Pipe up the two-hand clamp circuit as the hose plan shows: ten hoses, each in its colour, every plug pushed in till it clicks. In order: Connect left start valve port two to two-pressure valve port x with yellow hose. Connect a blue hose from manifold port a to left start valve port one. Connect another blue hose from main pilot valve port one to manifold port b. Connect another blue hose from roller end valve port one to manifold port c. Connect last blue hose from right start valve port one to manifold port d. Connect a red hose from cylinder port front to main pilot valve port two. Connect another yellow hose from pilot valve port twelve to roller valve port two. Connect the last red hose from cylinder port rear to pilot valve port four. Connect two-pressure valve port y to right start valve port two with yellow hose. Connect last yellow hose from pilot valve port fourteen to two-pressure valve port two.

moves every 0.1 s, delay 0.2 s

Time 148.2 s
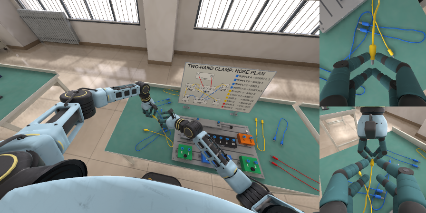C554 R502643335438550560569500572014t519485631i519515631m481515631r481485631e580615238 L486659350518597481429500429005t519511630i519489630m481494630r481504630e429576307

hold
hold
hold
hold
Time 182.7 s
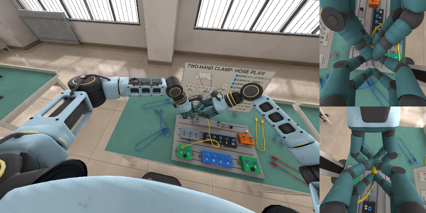C554 R552614327430571505507500600000t519497630i519506633m481509632r481495632e615584252 L542622328550587496492500400005t519510630i519488630m481494630r481504630e441565313

Rt500532475 Li498527484
Li498527485
Li498527485
Li498527485
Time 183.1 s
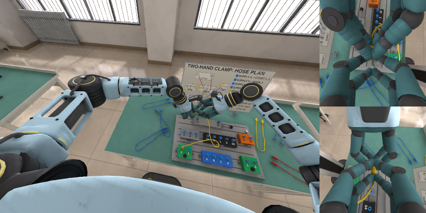C554 R552614327430571505507500600000t519497630i519506633m481509632r481495632e615584252 L542622328550587496492500400005t519510630i519488630m481494630r481504630e441565313

Li498527484
Li498527484
Li498527485
Li498527485
Li498527485
Li498527485
Li498527485
Li498527485
Li498527485
Li498527485
Lt500491496i499516493m500515493r500485492
Lt500499500i500502500m500501500r500499500
Lt500502500i500498500m500498500r500502500
Lt500504500i500496500m500496500r500504500
Lt500508500i500492500m500491500r500512500
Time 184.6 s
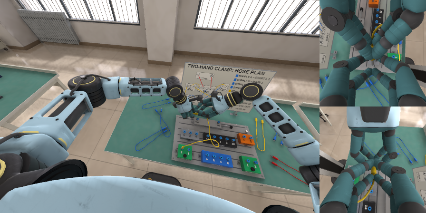C554 R552614327430571505507500600000t519497630i519506633m481509632r481495632e615584252 L542622328550587496492500400008t519511631i519486631m481492631r481505631e441565313

Lt500509500i500492500m500491500r500512500
Lt500505500i500497500m500492500
hold
L496497499r500503500
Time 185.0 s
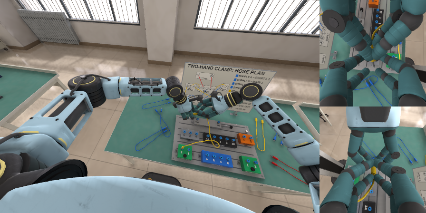C554 R551614327429571505507500600000t519497630i519506633m481509632r481495632e615584252 L542622328550586496492500400024t519520631i519479631m481484631r481516631e441565313

L490493500
L480492499500499499500
R498499499 L468498497500497496500
R497500499500503498500 L459511494499494491500
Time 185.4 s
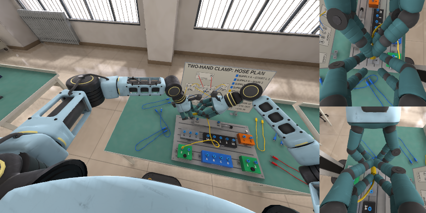C554 R551614327429571505507500600000t519497630i519506633m481509632r481495632e615584252 L539621328550586496492500400023t519520631i519481631m481481631r481519631e437564313

R496502500499507495500 L453527491499492487500
R495506500498514491500 L450538488499490484500e440522471
R494509501497523487500 L450544485500489483500e442521465
R492513501495531483500 L453543484501489483500
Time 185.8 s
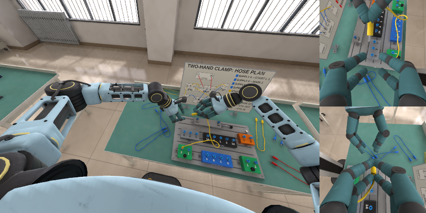C554 R551615328434574510515500599000t519497630i519506633m481509632r481495632e616583251 L525628326562578501502500400023t519520631i519481631m481481631r481519631e418570306

R492516502492537480500 L457539485501490485500
R492518504488541479500t500531477i500454456m500456460r500544457 L465532488501492487500
R493519506485543480500t500531475i500453454m500455458r500545455 L474525492501494491500
R494520507483544482500t500532475i500453453m500455457r500545454 L483517495501496494500
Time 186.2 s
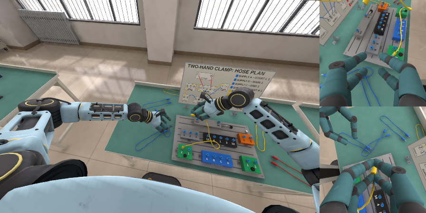C554 R549622329461589524555501584000t519497630i519506633m481508631r481497632e615583255 L510642322575565511514500401023t519520631i519481631m481481631r481519631e402575293

R496521507481544485500
R498522505479544488500
R499524504478545491500
R500525502478545494500 L500499498
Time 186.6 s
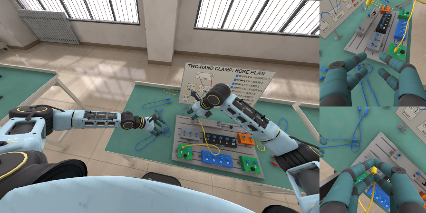C554 R548630332491598515591502542000t519497630i519506633m481508631r481497632e604587266 L505647320578561514518500402023t519520631i519481631m481481631r481519631e399576289

R501526501479545497500
R501529499481546500500e474507512
R502532498482546503500
R502537498484543505500
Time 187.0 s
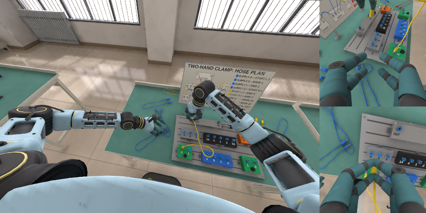C554 R549641332497599488598501479000t519497630i519506633m481508631r481497632e592590273 L505647320578561514518500402023t519520631i519481631m481481631r481519631e399576289

R501544497487536506500
R501545496491527505500
R500539497495517504500
R500527498498509502500
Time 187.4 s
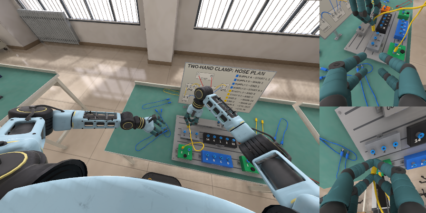C554 R549655332484596477582500443000t519497630i519506633m481508631r481497632e585594273 L505647320578561514518500402023t519520631i519481631m481481631r481519631e399576289

R500514498
R500505498
hold
hold
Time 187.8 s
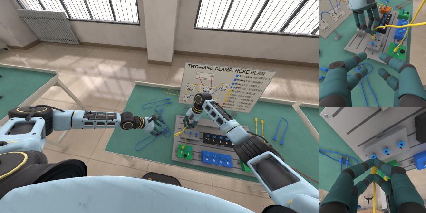C554 R548662331480595476577500436000t519497630i519506633m481507631r481497632e583596272 L505647320578561514518500402023t519520631i519481631m481481631r481519631e399576289

hold
hold
hold
R501499499 L503499498
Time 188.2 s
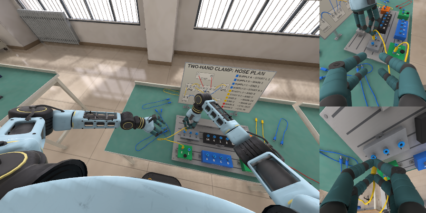C554 R549662331480595476577500436000t519497630i519506633m481507631r481497632e583596272 L505647320578561514518500402023t519520631i519481631m481481631r481519631e399576289

R502498499
hold
hold
hold
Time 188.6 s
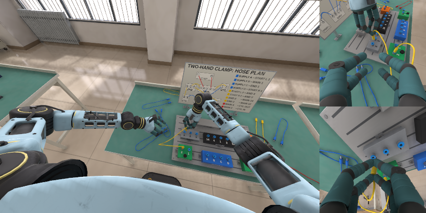C554 R549662331480595476577500436000t519497630i519506633m481508631r481497632e583596272 L506646320578561514518500402023t519520631i519481631m481481631r481519631e399577289

hold
hold
hold
hold
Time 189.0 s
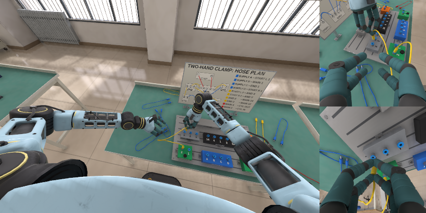C554 R549662331480595476577500436000t519497630i519506633m481508631r481497632e583596272 L506646320578561514518500402023t519520631i519481631m481481631r481519631e399577289

hold
hold
hold
hold
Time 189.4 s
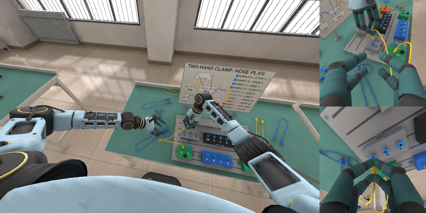C554 R549662331480595476577500436000t519497630i519506633m481508631r481497632e583596272 L506646320578561514518500402023t519520631i519481631m481481631r481519631e399577289

hold
hold
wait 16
R497505501502500499500
R495510503504500497500
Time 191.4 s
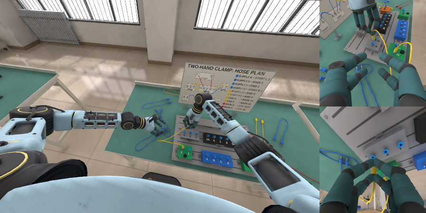C554 R549662331480595476577500436000t519497630i519506633m481508631r481497632e583596272 L506646320578561514518500402023t519520631i519481631m481481631r481519631e399577289

R495512503504500497500
R498510501503500498500
R500508499
R502506497
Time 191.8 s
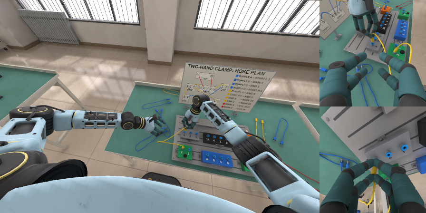C554 R548665333483596480577500436000t519497630i519506633m481507631r481497632e581597272 L506646320578561514518500402023t519520631i519481631m481481631r481519631e399577289

R502504497
Rm500455458
Rt500529479i500456460m500458464r500542461
Rt500526482i500459466m500462470r500539467
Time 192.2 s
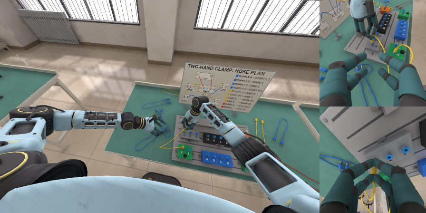C554 R548667332483597480577500436000t519497630i519506633m481507631r481497632e581597272 L506646320578561514518500402023t519520631i519481631m481481631r481519631e399577289

Rt500523486i500463472m500466476r500535473
Rt500519489i500467478m500470481r500530479
Rt500516492i500473483m500476486r500525484
Rt500513493i500477487m500480489r500521488
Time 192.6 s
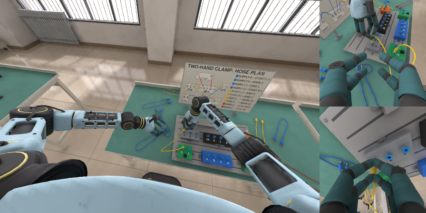C554 R548667332483597480577500436000t519497631i519506633m481508631r481496632e581597272 L506647320578561514518500402023t519520631i519481631m481481631r481519631e399577289

Rt500511495i500481490m500483492r500518491
R500500499t500507497i500487494m500490496r500511495
Rt500508497i500486494m500489495r500512494
Rt500509496i500485493m500487494r500514493
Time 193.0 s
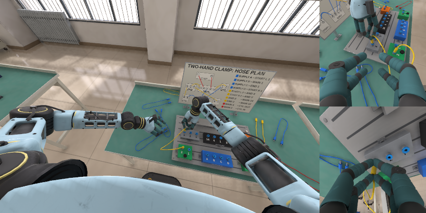C554 R548667332483597480577500436000t519496632i519507633m481509632r481496632e581597272 L506646320578561514518500402023t519520631i519481631m481481631r481519631e399577289

Rt500510496i500483492m500486494r500515493
Rt500511495i500482491m500485493r500516492
Ri500481490m500483492r500518491
Rt500512494i500479489m500482491r500519490
Rt500513493i500478488m500481490r500520489
Rt500514493i500477487m500480490r500521488
Rt500514492i500476486m500479488r500522487
R502501498t500515492i500475485m500478488r500523486
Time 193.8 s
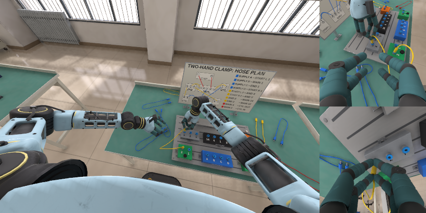C554 R548667332483597480577500436000t519496631i519507633m481509632r481496632e581597272 L506646320578561514518500402023t519520631i519481631m481481631r481519631e399577289

R503501497i500474484m500476487r500524485
R504502496i500475486m500478489r500523487
R503503496t500510495i500481490m500484492r500517491
R503505496t500507497i500487494m500490496r500511495
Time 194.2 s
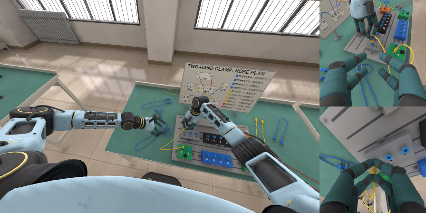C554 R548667332483597480577500436000t519497631i519507633m481508632r481496632e582597272 L506646320578561514518500402023t519520631i519481631m481481631r481519631e399577289

R502508497
R502509498i500486493m500489495r500512494
R501509498t500509496i500484492m500487494r500514493
R501511498i500483492m500486494r500515493
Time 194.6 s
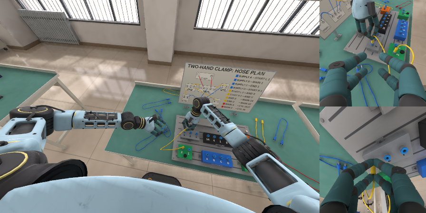C554 R549669332483597480577501436000t519496632i519507633m481509632r481495632e582598272 L506646320578561514518500402023t519520631i519481631m481481631r481519631e400577290

R501512498t500510495i500482491m500485493r500516492 L502500499
R502511498t500511494i500480490m500484492r500518491
R502509498t500512494i500479489m500482492r500519491
Rt500513494i500478488m500481491r500520490
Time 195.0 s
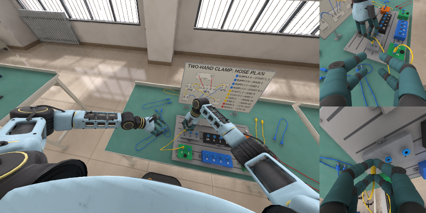C554 R549670332482596480577501436000t519496631i519507633m481509631r481496632e581598273 L506647320578561514518500402023t519520631i519481631m481481631r481519631e400577290

Rt500513493i500477487m500480490r500521489
Rt500514493i500476487m500479490r500522488
Rt500515492i500475485m500477488r500523487
Ri500473485m500476488r500524487
Rt500516491i500472483m500475487r500525485
Rt500517490i500471482m500474486r500526484
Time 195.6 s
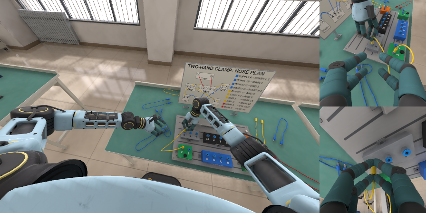C554 R549670332482596480577501436000t519498630i519507633m481508631r481496631e581598273 L506646320578561514518500402023t519520631i519481631m481481631r481519631e400577290

Rt500518490i500470481m500473485r500527483
Ri500469480m500472484r500528482
Rt500519489i500468479m500471483r500529481
Ri500467478m500470482r500530480
Rt500520488i500466477m500469481r500531479
Rt500521487i500465476m500468480r500532478
Ri500464475m500467479r500533477
Rt500522486i500463474m500466478r500534476
Rt500523486i500463473m500465477r500535475
Rt500523485i500462472m500464476r500536474
Rt500524484i500461470m500464474r500536472
Ri500460469m500463474r500537471
Rt500525483i500459468m500462472r500538470
Ri500459466m500461471r500539468
Rt500526482i500458465m500461470
Rt500527481i500457464m500460469r500540466
Ri500456463m500459468r500541465
Rt500528480i500456461m500458467r500541464
Rt500528479i500455460m500458465r500542462
Rt500529478i500455458m500457464r500543461
Ri500454457m500457463r500543460
Rt500530478i500453456m500456462r500544459
Rt500530477i500453455m500456461r500544458
Rt500531476i500452453m500455459r500545456
Ri500452452m500455458r500545455
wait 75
R502508497
R502505497
R502503497
R502500497
R502498497i500452453m500455459r500545456
R502497498t500522484i500461468m500463472r500536470
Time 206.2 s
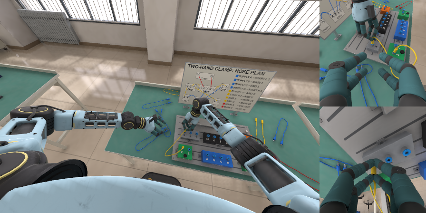C554 R549670332483596480577501436000t519498630i519507633m481508631r481496631e581598272 L506646320578561514518500402023t519520631i519481631m481481631r481519631e400577289

R501498498t500503496i500485489m500486492r500512491
Rt500489501i500506498m500505500r500492499
Rt500488501i500509498m500507500r500488499
Ri500508500m500509501r500488500
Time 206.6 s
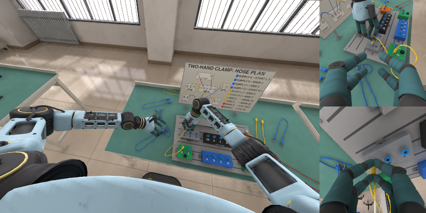C554 R549670331483597480577500436000t519495629i519507631m481508631r481494631e582598271 L506646320578561514518500402023t519520631i519481631m481481631r481519631e399577289

Rt500495501
Rm500502500r500498500
R501498499r500501500 L500499500
R503490501i500501500m500499500 L496494505
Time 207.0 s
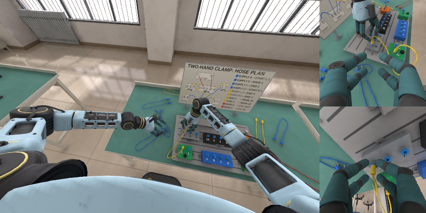C554 R549670331483597480577500436013t519485631i519514631m481516631r481483631e582598271 L506646320578561514518500402023t519520631i519481631m481481631r481519631e399577289

R505481503t500494500i500507500m500505500r500495500e507493504 L491487513
R506470505t500482500i500519500m500517500r500482500e510490506 L483477525
R506463506t500482500i500518500m500518500 L477469535
R505463505i500514500 L473462540
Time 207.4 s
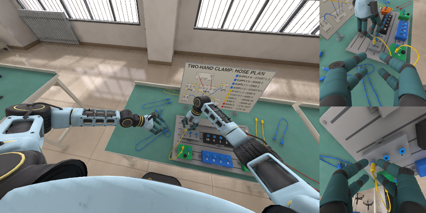C554 R550662333483597481577501436033t519475632i519524631m481524631r481475631e584596272 L501641326578561514518500402023t519520631i519481631m481481631r481519631e398572290

R504467503r500494500 L473461540
R503471501 L478467533
R502472500 L484477524
R502473500 L492487513
